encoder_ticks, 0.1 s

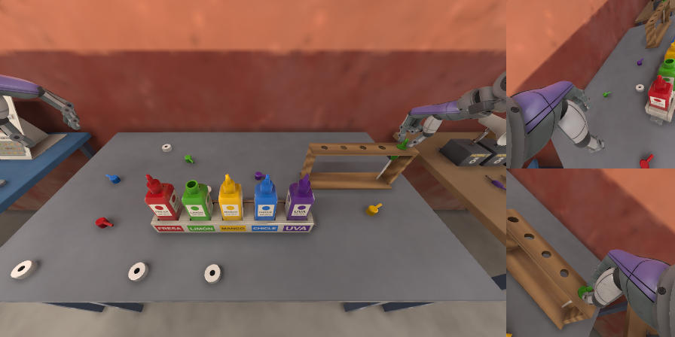R joints 118 68 -87 68 100 -57 -19, 596 -464 187, 0 0 -100, 97 26 0, 4, tips 15 33 124, 16 60 126, 7 44 74, -10 40 66. L joints 116 83 -67 88 104 -77 -23, 491 437 287, 0 0 -100, -86 50 0, 65, tips 15 -7 125, 21 -86 126, 4 -87 126, -12 -86 121. Torso joints 406. Base. Head 0 45. Camera 176 0 488, 71 0 -71, 0 -100 0
3394,2826,1055,2817,3188,1396,1833,4,15,33,124,16,60,126,7,44,74,-10,40,66,3369,2987,1290,3052,3231,1169,1781,65,15,-7,125,21,-86,126,4,-87,126,-12,-86,121,406,0,0,2048,2048,2560

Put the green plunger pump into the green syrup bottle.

3389,2826,1056,2817,3189,1401,1831,0,15,37,124,16,57,126,7,44,73,-10,40,65,3369,2987,1290,3052,3231,1169,1781,65,15,-7,125,21,-87,126,4,-87,126,-12,-87,121,406,0,0,2048,2048,2560
